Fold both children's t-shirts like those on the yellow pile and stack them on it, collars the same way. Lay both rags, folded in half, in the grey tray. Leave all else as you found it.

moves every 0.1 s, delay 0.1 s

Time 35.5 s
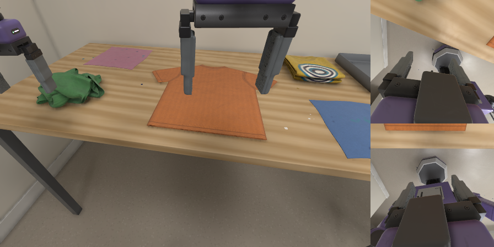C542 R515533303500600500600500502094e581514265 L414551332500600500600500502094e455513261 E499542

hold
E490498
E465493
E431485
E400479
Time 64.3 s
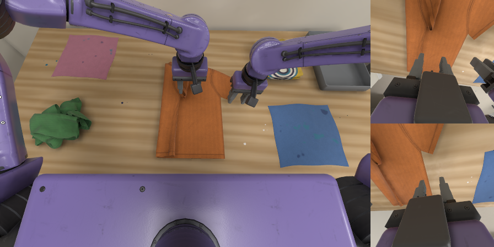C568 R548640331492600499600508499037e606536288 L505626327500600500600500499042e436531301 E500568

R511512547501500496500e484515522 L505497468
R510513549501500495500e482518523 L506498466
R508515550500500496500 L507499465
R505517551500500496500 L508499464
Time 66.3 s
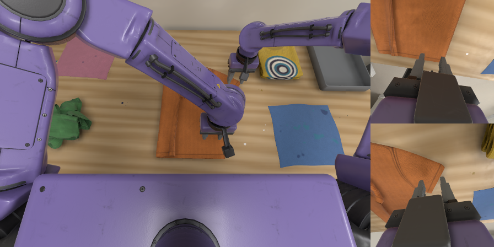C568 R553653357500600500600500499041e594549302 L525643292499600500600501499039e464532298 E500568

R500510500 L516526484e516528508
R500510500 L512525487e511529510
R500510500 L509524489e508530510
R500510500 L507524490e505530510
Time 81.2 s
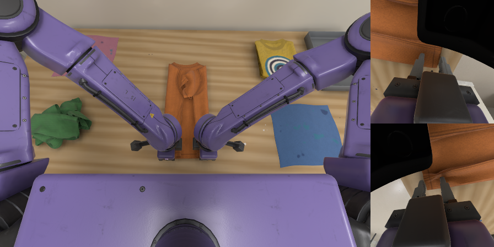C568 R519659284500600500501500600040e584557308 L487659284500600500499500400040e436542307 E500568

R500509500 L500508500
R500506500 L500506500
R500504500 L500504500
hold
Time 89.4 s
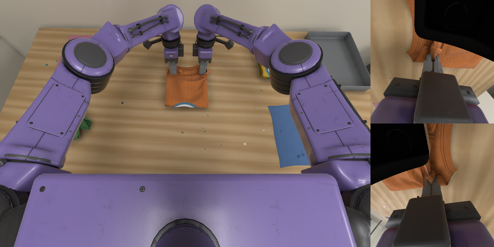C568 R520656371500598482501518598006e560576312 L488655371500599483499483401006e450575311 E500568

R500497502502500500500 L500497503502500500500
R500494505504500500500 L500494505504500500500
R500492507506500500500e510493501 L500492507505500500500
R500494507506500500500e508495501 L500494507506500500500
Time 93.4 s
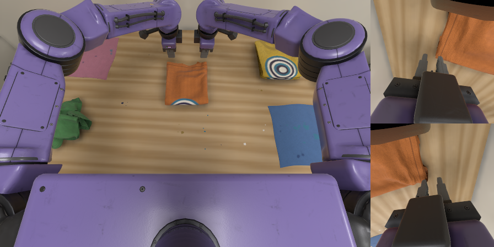C568 R521643387500598521501479598026e570564311 L486642386500598521499521402025e439559311 E500568

R501483478492500500500 L467474466490500500500
R501485474492500500500 L459475456489500500500e450469487
R502487471492500500500 L454477449489500500500e445468481
R501489470492500500500 L453481446489500500500e445474478
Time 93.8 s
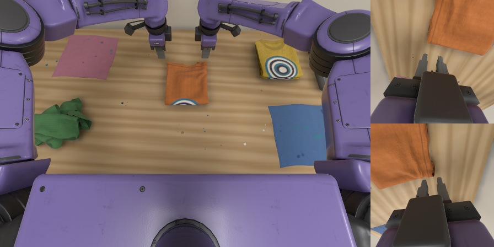C568 R521638379500599513502487599026e574559311 L474634374500599511499511401025e425549308 E500568

R501492471492500500500 L454486446489500501500e449479476
R500495473493500500500 L458491449491500501500
R499498476494500500500 L462496453
R497499478 L466498456496500500500
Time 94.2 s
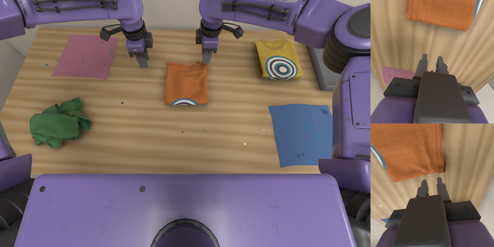C568 R521635370500600506502494600026e578556309 L461630358500600502499502400025e409542300 E500568

R495499478497500500500 L468500458
R494500479497500500500 L470500459
R492500480 L472501460e465497472
R490500481497500500500e501498500 L474501461e467499471
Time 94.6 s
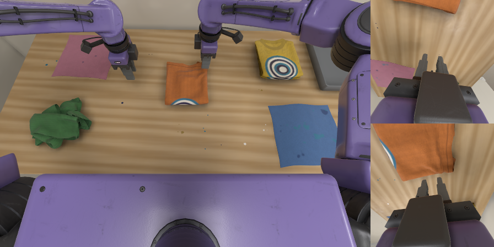C568 R520635364500600502502498600026e579554309 L451630345500600500499500400025e397539291 E500568

R489500482 L475501462e468501470
R491500486498500500500 L480501470e476502476
R494500491 L488500481
hold
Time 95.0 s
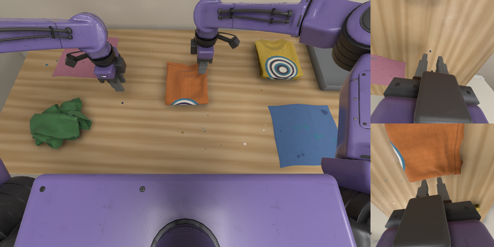C568 R517635359500600500502500600026e579554309 L444630335501600500499500400025e389540283 E500568

hold
hold
hold
R494505501500492500540
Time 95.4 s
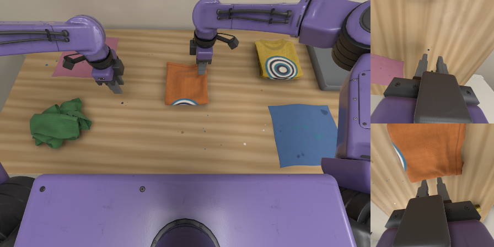C568 R516635358500600500501500600026e579554309 L444630334500600500499500400025e388540282 E500568

R488510501500484500540
R483515502500478500540
R482516503500476500535
R483517502500475500500
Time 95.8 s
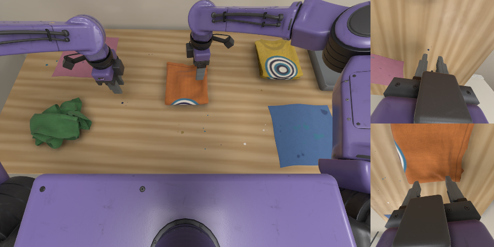C568 R512639359500600500482500598066e575557310 L444630334500600500499500400025e388540282 E500568

R484517502500475500500e487520504
R486517501500475500500
R488517501500475500500
R490517501500475500500
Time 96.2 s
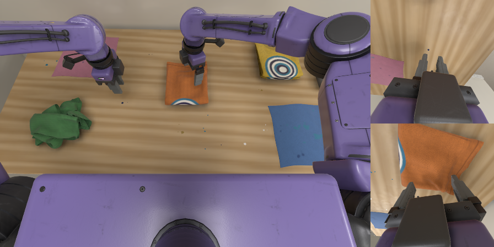C568 R507645359500600499455501589094e571563311 L444630334500600500499500400025e388540282 E500568

R492517501500476500500
R493518500500480500500
R495519501501484501500
R496520500501488501500
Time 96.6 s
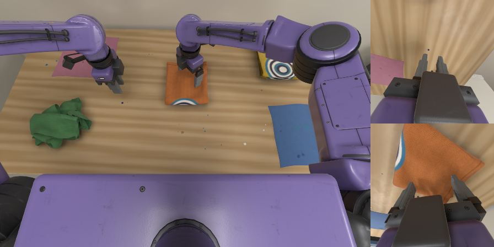C568 R505650360500600499435501576094e568568312 L444630334500600500499500400025e389540282 E500568

R497519500501489501500
R498518499500490500500e496515500
R499516500500490500500
R499514500
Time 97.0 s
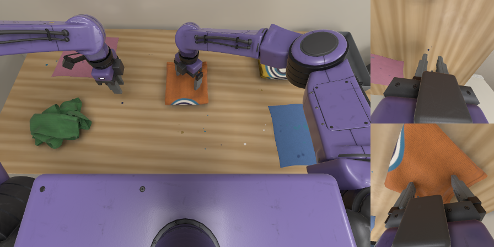C568 R504657360500600500426500568094e567572312 L444630334500600500499500400025e388540282 E500568

R500511500
R500509500
R500506500
hold
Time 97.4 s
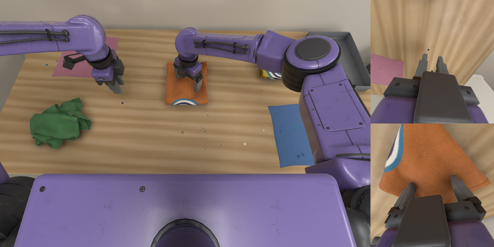C568 R504660360500600500424500565094e566574312 L444630334500600500499500400025e388540282 E500568

R500502500
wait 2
R500502500
R500503499500501500500
R500503495500507500500
R500502490500515500500
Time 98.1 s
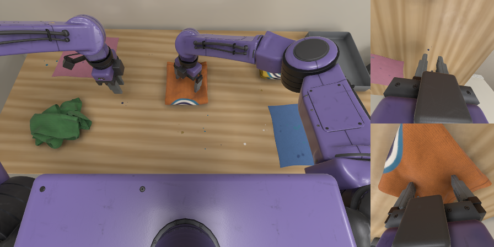C568 R504660360500600500425500566094e566575312 L444630334500600500499500400025e388540282 E500568

R500502486500521500500
R500502484500524500500e507493500
R500502484499525500500e506495500
R500502484499526500500
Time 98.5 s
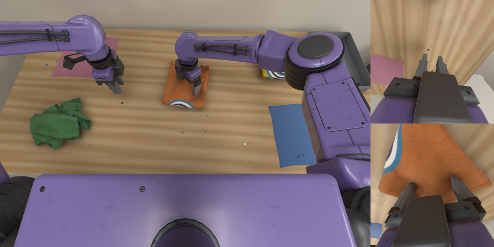C568 R504660356500600500441499580094e568572312 L444630334500600500499500400025e389540282 E500568

R500502484499526500500
R500502483500526500500
R500501483500525500500
R501501483500525500500
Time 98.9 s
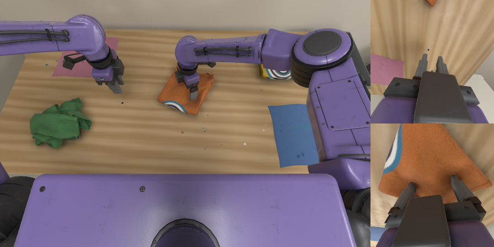C568 R504660351500600500465499594094e569568312 L444630334500600500499500400025e388540282 E500568

R501502483499526500500e502492500
R501502483499526500500e502493500
R500502484499526500500e501494500
R500501484499524500500
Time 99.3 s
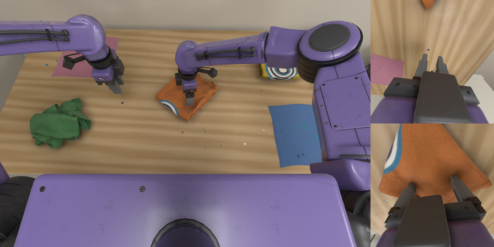C568 R504660346500600500493500600094e570565312 L444630334500600500499500400025e388540282 E500568

R500502488500518500500
hold
hold
hold
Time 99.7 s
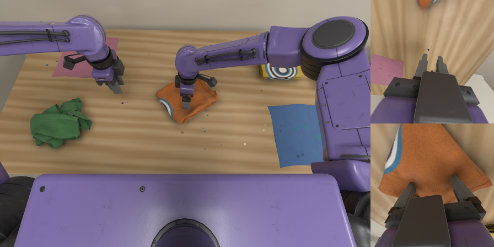C568 R504661343500600500510500599094e570564312 L444631334500600500499500400025e389540282 E500568

hold
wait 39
R500501495499508500500
R500501490499516500500
R500501486499522500500
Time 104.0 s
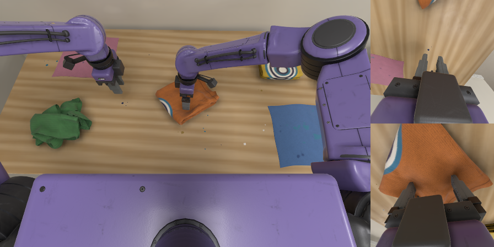C568 R504661342500600500515500599094e570563312 L444631334500600500499500400025e388540282 E500568

R500502484500524500500e499491499
R501502484500525500500e499491499
R500502484500525500500e498491499
R500501484499525500500e497490499
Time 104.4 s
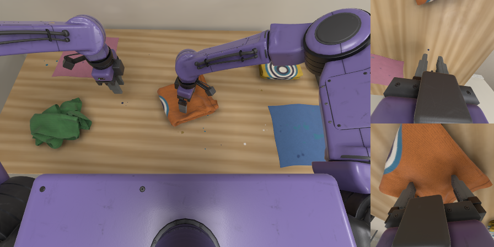C568 R504660337500600500540500592094e569559311 L444630334500600500499500400025e389540282 E500568

R500502484499525500500e496490499
R500502483499525500500e496491499
R500502484500525500500
R500501483500525500500
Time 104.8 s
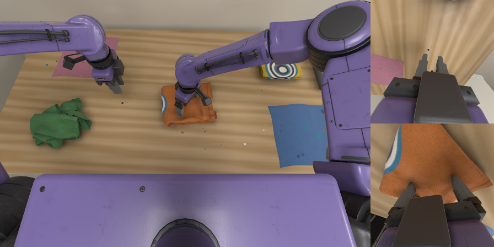C568 R504660333500600500560500580094e568557311 L444630334500600500499500400025e388540282 E500568

R500501483500525500500
R500502484499525500500
R500501484499525500500e493490498
R500502484499525500500e493491498
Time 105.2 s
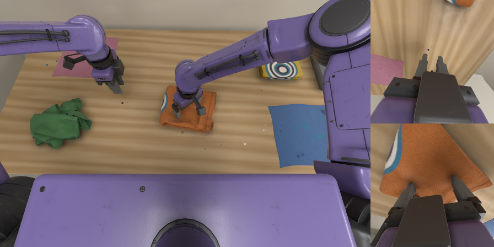C568 R504660328500600501582500558094e566551310 L444630334500600500499500400025e389540282 E500568

R500501483499525500500e493491498
R500502484499525500500e492489497
R500501483499525500500e490489497
R500501484500525500500e489488496
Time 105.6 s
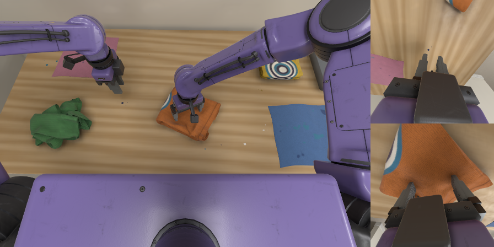C568 R503660323500600500594500534094e563548309 L444630334500600500499500400025e388540282 E500568

R500501483500525500500e489489496
R501502484500525500500
R500502483499525500500
R500501484499525500500
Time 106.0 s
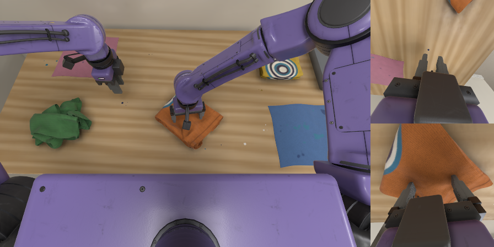C568 R503660319500600500599500511094e561545308 L444630334500600500499500400025e389540282 E500568

R500501484499525500500
R500501484500525500500e487490495
R500502483500525500500e486489494
R500502483500525500500
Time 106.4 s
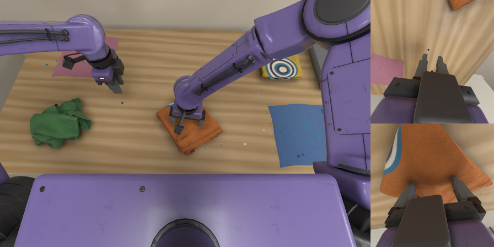C568 R503660314500600500599500483094e556540306 L444630334500600500499500400025e389540282 E500568

R501502484499525500500
R500501484499525500500
R500501484499525500500
R500501484500525500500e482489491
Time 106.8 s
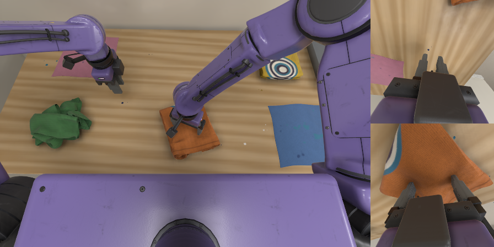C568 R503660308500600500589500454094e550536303 L444630334500600500499500400025e389540282 E500568

R501501484500524500500
R501502488500517500500
hold
hold
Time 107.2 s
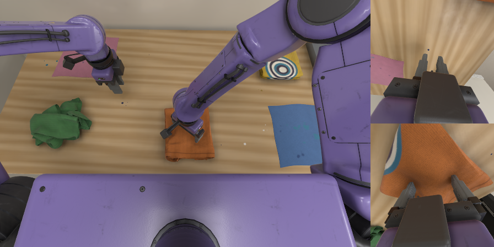C568 R503661304500600500576500435094e546533300 L444630334500600500499500400025e389540282 E500568

hold
hold
R500488499500497500500
R500475499500493500500 L501500500499500500500
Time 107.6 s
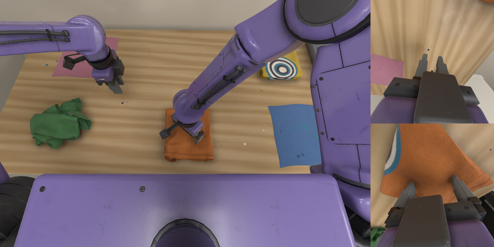C568 R503660304500600500575500434094e546533300 L444630334500600500499500400025e389540282 E500568

R500467499500490500500 L502500500498500500500
R501468499499489500500e526486496 L503500500497500500500
R500478500499491500500e520492498
Re512498500
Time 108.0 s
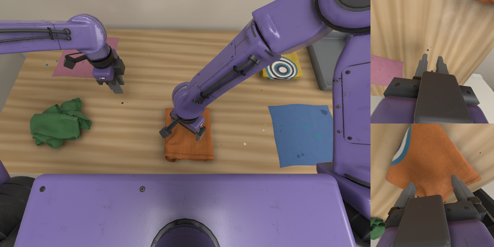C568 R503650304500600500582500443094e553527299 L444630334500600497499497400025e389540283 E500568

hold
hold
hold
hold
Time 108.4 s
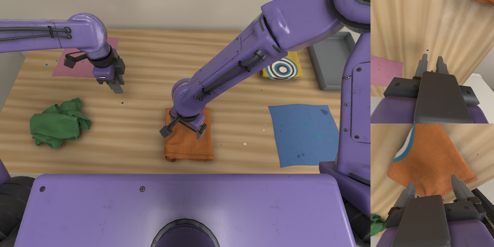C568 R503649304500600499583500445094e554527299 L445630334500600497499497400025e390540283 E500568

R501496500500493500495 L502501500499500500518
R502493501499486501500 L504501500
R504491502498480501500e524505506 L505501500498500500500
R506491503498478502495e528508507 L506501499498500500500
R508491504498478502500e529509507 L507502499497500500500
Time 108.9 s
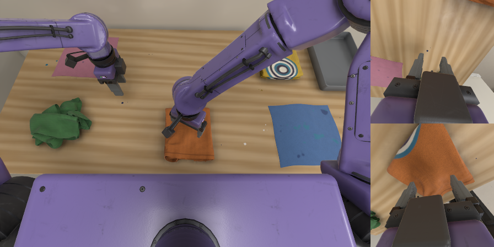C568 R504647304499600498591500458084e560528300 L446630334500600496499496400043e391540285 E500568

R509491505498478502495 L507502499497500500500
R510492506498477501500 L507502500497500500500
R511493507498477501495 L507502500497500500500
R512494508498477501500 L508502500496500500500
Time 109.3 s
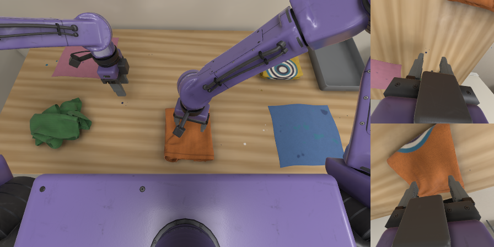C568 R507644306498600496598501482074e569531301 L448631334500600492499492400043e393540287 E500568

R513494508498478502495e528512503 L509503500495500500500
R514494509498478502500e528513502 L511503500493500501500
R514495509498478502495e527513501 L512503500493500500500
R514496510498477501500e524513501 L514504500492500500500
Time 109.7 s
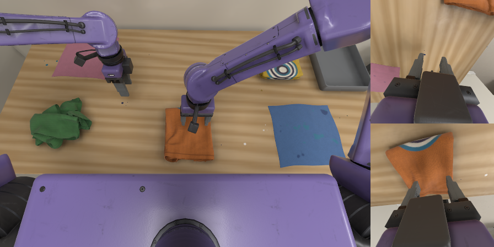C568 R510643308497600493600503504069e575534302 L450632334500599487499487401043e396540289 E500568

R513496510498477501495 L515505500493500500500
R512496510498477501500 L516505499492500500500
R511497510497478502495 L517506499493500500500
R511498510497478502500 L518506500493500500500
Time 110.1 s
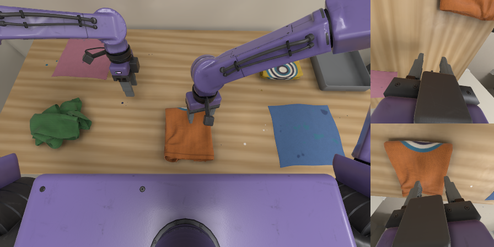C568 R515641311498599490595505532054e584538302 L455634334500598478499478402043e403541295 E500568

R510498510498477502495 L518506500493500500500
R508499510498477501500e510513502 L518506500492500500500
R505499509498478502495 L518507499492500500500
R504500509495480503500 L517507499492500500500
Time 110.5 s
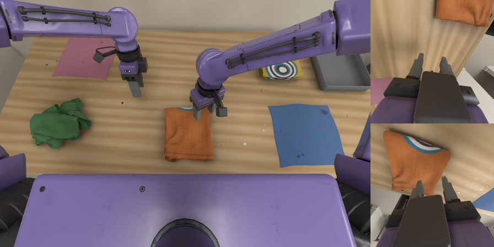C568 R518640314499599487585508552049e587541302 L460635334500596471499471404043e407543299 E500568

R503500509492482506500 L517507500493500500500
R502501509490483507500 L517507500492500500500
R502502509489484508500 L517507500492500500500
R502503509488484508500 L517508499491500500500
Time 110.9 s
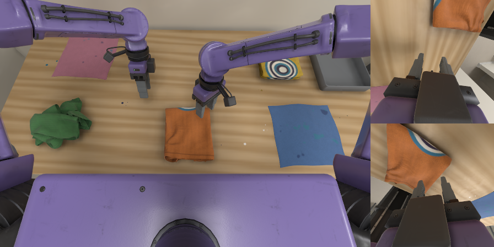C568 R519641317497598480572516568044e590547303 L466638334499593463499463407043e414546303 E500568

R502504509488484508500 L517508499491500500500
R501505509488484508500 L517509498491500500500
R501506509488485508500e497525506 L517509497491500500500
R501506509488485508500e494527507 L517509497492500500500
